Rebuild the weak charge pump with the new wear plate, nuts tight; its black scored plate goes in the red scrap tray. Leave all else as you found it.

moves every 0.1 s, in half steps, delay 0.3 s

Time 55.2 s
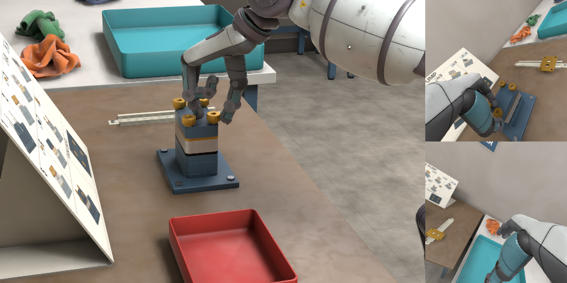C524 R517538702500600500401500488119t521486652i530630654m506630655e634481777 L503616542500600500594500465016t521468653i523417655m509446588e619575464

L498500501502580499500m500500503
L498498501502584499500
L500500503502588499500
L500500503500592497500
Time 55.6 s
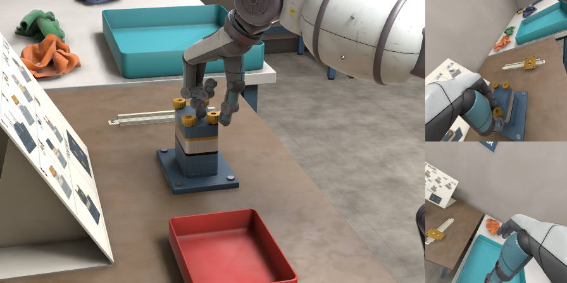C524 R517538702500600500401500488119t521486652i530630654m506630655e634481777 L503616542499600499572500430015t521467653i523417655m509446591e615570463

L500500503500600497500
L501500504500606497500t500497500i500503500
L501500504499608496500t500495500i501505500
L501498502498602497500i501505500e409476563
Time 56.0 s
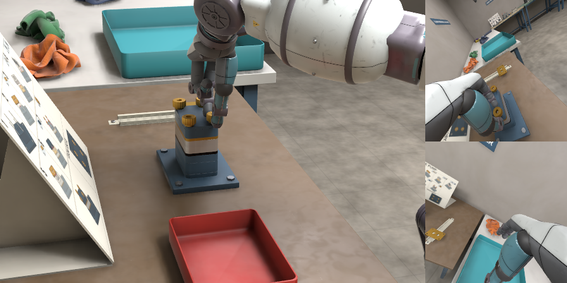C524 R517538702500600500401500488119t521486652i530630654m506630655e634481777 L504616542499600500517500401015t521467653i523417655m509446593e603569470

L501498502498586497500t500501500i501505500
L501498502498562497500i500505500
L501500502498532497500t500495499i500505499m500500499
L500498500496504498500t501487497i501510496m500500496
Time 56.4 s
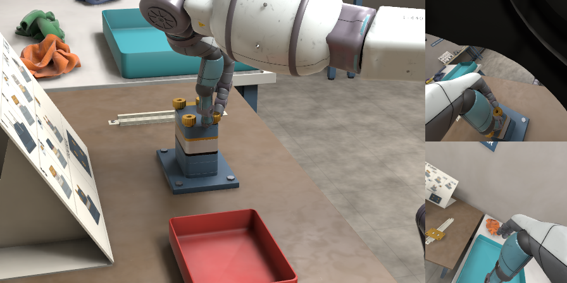C524 R517539702500600500401500488119t521486652i530630654m506630655e634481777 L504616543499600501453500412011t521465653i524421655m509446593e589567479

L502500499497478500500t502482495i503515494
L500500497500454500500m500500496
L500498497500432500500m500500496e553512457
L500498497500416500500m500500496
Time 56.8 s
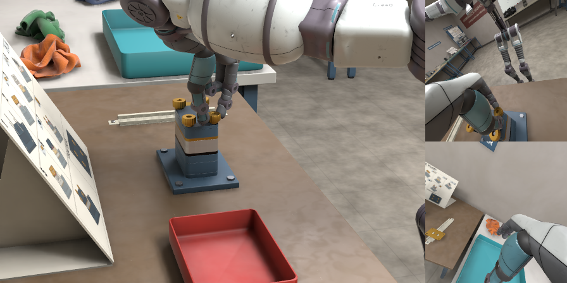C524 R517539702500600500401500488119t521486652i530630654m506630655e634481777 L504616543500600500431500427009t521464653i524424655m509446592e583565484

L500498497501408502500i502515495m500500496
L500498497502406503500
L500498497502406503500t504485496m500500496e581502445
L502498499502406503500
